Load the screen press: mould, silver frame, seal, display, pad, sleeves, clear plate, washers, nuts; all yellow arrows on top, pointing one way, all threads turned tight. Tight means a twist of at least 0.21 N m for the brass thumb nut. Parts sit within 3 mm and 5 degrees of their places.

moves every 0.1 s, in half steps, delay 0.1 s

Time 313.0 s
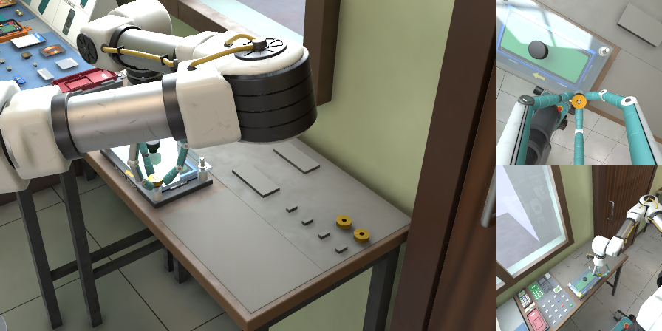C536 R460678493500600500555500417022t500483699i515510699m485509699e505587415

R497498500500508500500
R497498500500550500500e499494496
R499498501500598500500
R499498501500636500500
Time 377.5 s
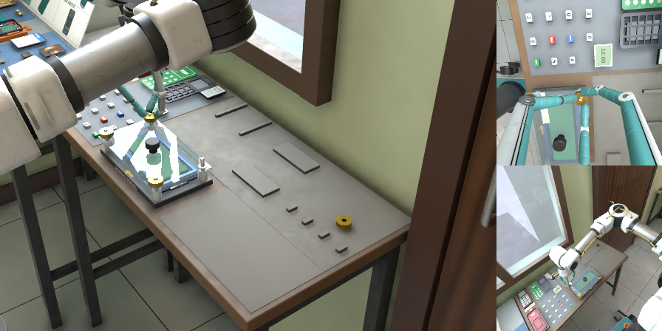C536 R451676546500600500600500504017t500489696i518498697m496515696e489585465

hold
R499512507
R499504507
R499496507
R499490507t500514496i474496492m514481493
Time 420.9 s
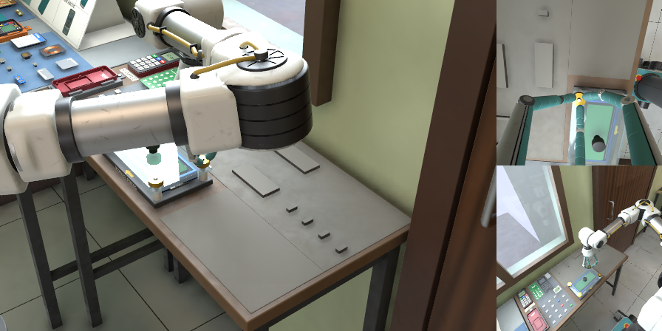C536 R480676508500600500408500461015t500487697i513506697m489509697e506593421

R499518501500362500500e503516492
R499520501500400500500
R499520501500442500500
hold
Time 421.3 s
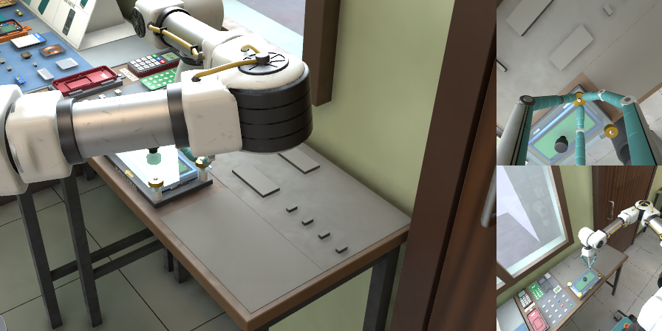C536 R480676508500600500447500416015t500488697i513506697m489509697e506594421

hold
hold
hold
R499520501500528500500
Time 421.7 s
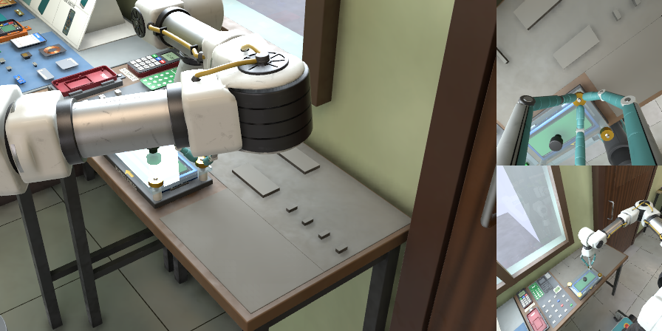C536 R481676508500600500450500413015t500488697i513506697m489509697e506594421

R499520501500556500500
R499520501500578500500
R499520501500588500500e501506496
R499520501500592500500
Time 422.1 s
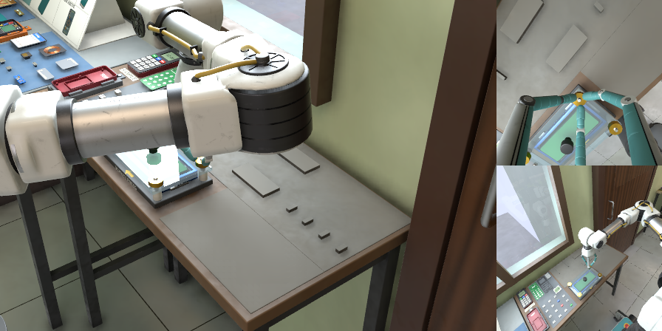C536 R480676508501600500424500435015t500488697i514506697m489510697e506594421

R499520501500592500500
R499520501500592500500
R500520500500592500500
R500520500500592500500e501506493
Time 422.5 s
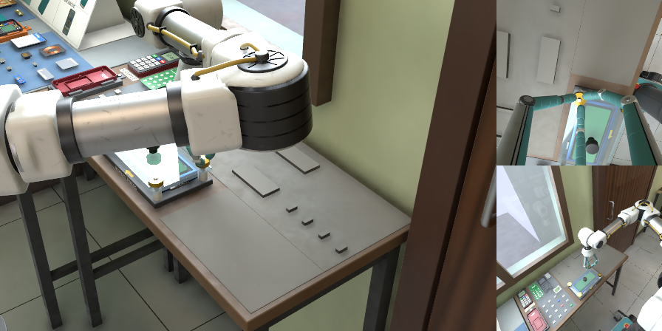C536 R480676508501600500402501479015t500488697i514505697m490510697e506594421

R500520500500594500500e501504493
R499520499500594500500e501506493
R499520499500594500500e501508493
R499520499500592500500e501508493
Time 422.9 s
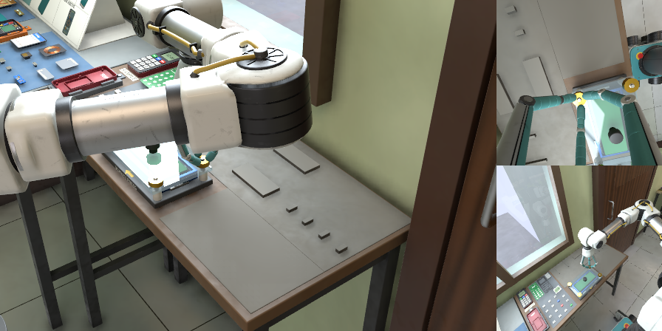C536 R480676508501600500404501529015t500488697i514505697m490510697e506593421

R499520499500592500500e501508496
R499520499500592500500e501508496
R499520499500588500500e501508496
R499520499500566500500
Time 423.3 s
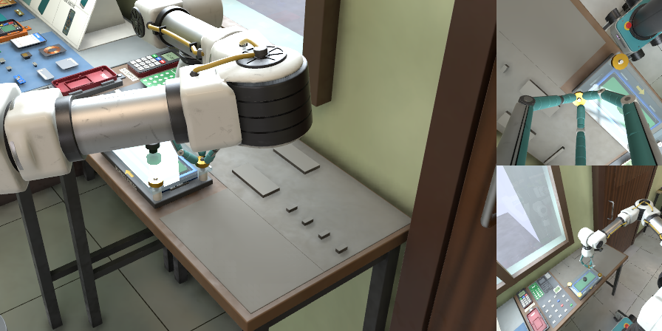C536 R480676508501600500429500571015t500487697i514505697m490509697e505592421

hold
hold
hold
hold
